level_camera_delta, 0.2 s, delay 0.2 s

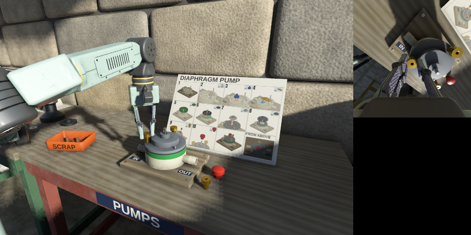R -101 249 596, 0 100 0, 95 0 31, 23. Base. Camera 372, 0 33 95, 100 1 0

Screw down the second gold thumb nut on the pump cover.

R500500500500565500494 B500500500
